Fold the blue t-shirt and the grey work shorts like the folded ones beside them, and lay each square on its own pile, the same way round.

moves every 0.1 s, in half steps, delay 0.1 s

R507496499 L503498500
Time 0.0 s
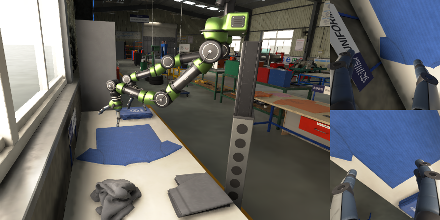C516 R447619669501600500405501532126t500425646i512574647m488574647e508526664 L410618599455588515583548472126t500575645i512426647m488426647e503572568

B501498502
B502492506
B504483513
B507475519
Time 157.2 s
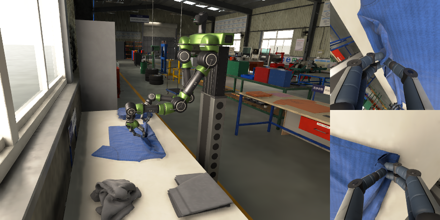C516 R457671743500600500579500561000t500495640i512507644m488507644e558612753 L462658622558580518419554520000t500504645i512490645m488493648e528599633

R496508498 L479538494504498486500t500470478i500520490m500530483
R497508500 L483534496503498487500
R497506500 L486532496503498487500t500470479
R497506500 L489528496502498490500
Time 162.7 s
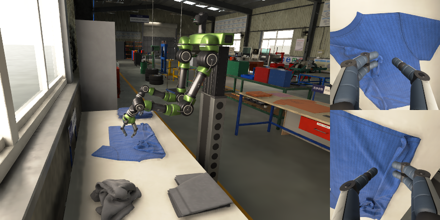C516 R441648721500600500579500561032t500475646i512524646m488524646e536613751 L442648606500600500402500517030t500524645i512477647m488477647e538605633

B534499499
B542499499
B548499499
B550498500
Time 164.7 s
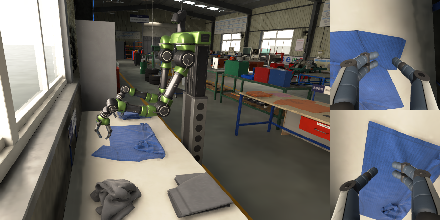C516 R401648710500600500580500561032t500475646i512524646m488524646e497613740 L401649595500600500402500518030t500524645i512477647m488477647e498605622

hold
R492508506500502500500t500503500i500498500m500499500 L494508499t500498500i500502500m500502500
R483516514500504500500t500504499m500498500 L489516499t500497499i500502499
R472526520500508500500t500514496i500490498m500491498 L480526501500502500500t500498500i500502500
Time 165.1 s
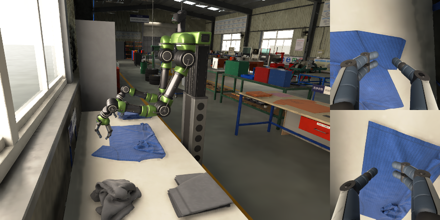C516 R400649710500600500580500560031t500476646i512523646m488524646e496613740 L400649594500600500402500518028t500523645i512478647m488478646e498605622

R465534526500510500500t500503499i500498500m500499500 L474532500t500496499i500504499m500503499
R456540531500510500500t500510497i500492498m500492498 L469538500t500501500i500499500m500501500
R451544535500510500500t500494502i500503501m500502501 L465544498500502500500t500501500i500499500
R448546535501512502500 L463546499m500499501
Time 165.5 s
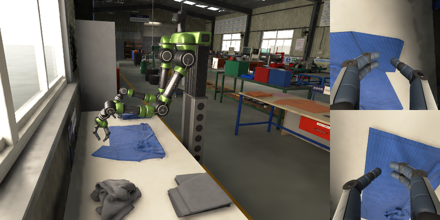C516 R394655714501600500583500556015t500485643i512517645m488518645e492613740 L396655594501600500402500519024t500521645i512480646m488480646e494603621

R448546535501512502500 L462546501498502501500
R451546535501512502500 L463544499
R454542533501512502500 L466542500498502501500
R462536529501510502500 L470536499
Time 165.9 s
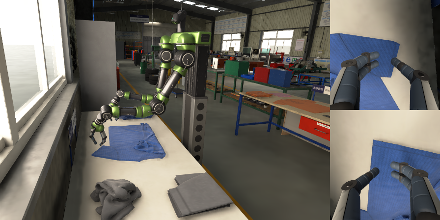C516 R386662720501600500586500551026t500478645i512521646m488521646e486612740 L390662594501600500402501520026t500522645i512479646m488479647e487599619

R468530524500508500500 L479530499501502502500
R480520517 L487518500
hold
R498502504
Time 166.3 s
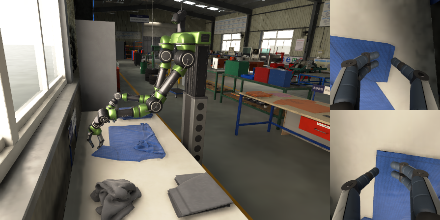C516 R381667723501600500588499547026t500478645i512521646m488521646e482611740 L386667594500600500402500521026t500522645i512479646m488479647e484597618

hold
hold
hold
hold
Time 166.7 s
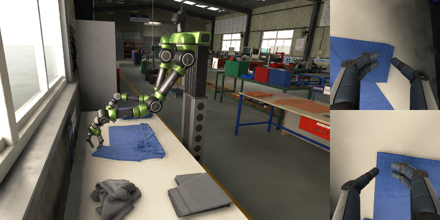C516 R381667724501600500588499547026t500478645i512521646m488521646e482611740 L386667594500600500402500521026t500522645i512479646m488479647e484597618

R500504500 L500504500499502498500
R500510500500502500500 L499510498
R498520501502502499500 L497520497499502498500
R496530501502504499500 L499530496499502496500
R496538501502504496500 L498536494499502496500
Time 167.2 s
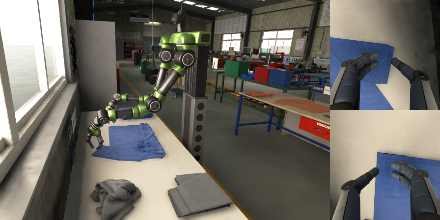C516 R380669724501600500589499546026t500478645i512521646m488521646e481611739 L385670594501600500402501522026t500522645i512479646m488479647e482595618

R496540501502504496500 L498540494499504496500
R496540501 L498540494499504496500
R497538503502502496500 L496538495
R497532503 L497532497497502497500
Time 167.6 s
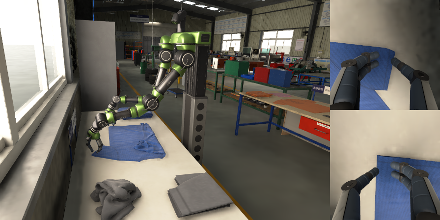C516 R379675724503600501589497545026t500478645i512521646m488521646e479611739 L385675593503600499403504523026t500522645i512479646m488479647e478592616

R497524503503502497500 L499524498
R498514501502502499500 L502512499499502498500
Lt500500501
Lt500501501
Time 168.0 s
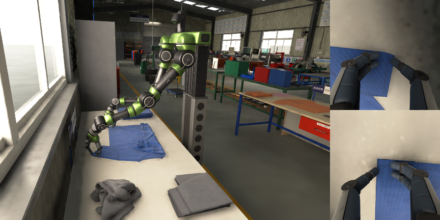C516 R378680724505600502590495544026t500478645i512521646m488521646e477610739 L384679592505600498403505524025t500521644i512479646m488479647e473587615

hold
Lt500502501
hold
Rm500501500 Lm500501499
R505504503t500506498i500495499m500495499 L507506499t500495499i500504499m500506498
R508504504t500514495i500488497m500489497 L510506500t500487495i500510497m500512496
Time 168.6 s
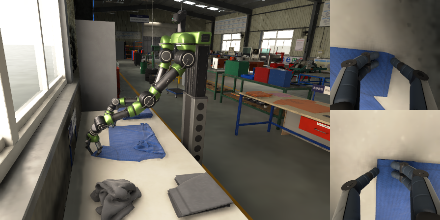C516 R378680724505600502590495544026t500479645i512521646m488521646e477610739 L384679592504600499403505525024t500521645i512479646m488480647e473587614

R511502504t500524489i500481493m500481493 L512506498t500478490i500517494m500518493
Rt500525487i500479491m500479491 L513502500t500476487i500521491m500521491
R509498505t500516492i500485494m500485494 L512498498t500484492i500515494m500515494
R509498505t500510496i500489496m500490497 L512496498t500492497i500509498m500510497
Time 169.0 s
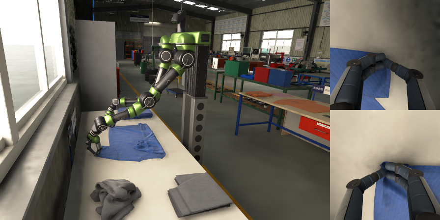C516 R380680725505600502590494544000t500495639i512508643m488508642e478610739 L385680592505600499403505524000t500503637i512493642m488493642e474589615

R509498505t500508497i500491497m500492498 L512496498t500494499i500507499m500509498
R508498504t500508497i500491497 L512498498t500494499
R508500504t500508497i500492497 L510498500t500495499i500505498m500507497
R508500504t500511496i500489496m500491497 L510498500t500493497i500507497m500509496
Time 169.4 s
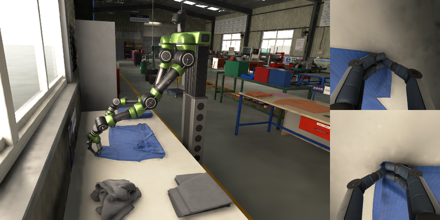C516 R381680725505600502590495544000t500495640i512508644m488508643e479611739 L386680591505600499403505525000t500504640i512493643m488494644e476590615

R511500504t500518490i500483492m500485493 L510498500t500484491i500515493m500517492
Rt500519489i500482491m500483492 L512500498t500483490i500516492m500518491
R508500504i500481491 Lt500482490i500516492
Rm500483492 Li500516492m500518491
